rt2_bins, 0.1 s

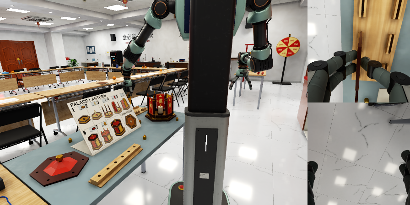R 453 -319 969, 0 0 -100, 0 100 0, 126, tips 0 -75 146, 12 74 147, -12 74 147. L 423 589 900, 2 4 -100, -39 -92 -4, 2, tips 0 10 146, 12 -9 146, -12 -9 147. Base. Camera -953 110 1249, 95 17 -28, 17 -98 -3

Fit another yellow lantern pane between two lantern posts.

0 128 128 128 128 128 128 0 128 128 128 128 128 128 128 128 128 128 125 133 129 128 127 255 128 126 127 128 129 127 128 130 127 128 128 128
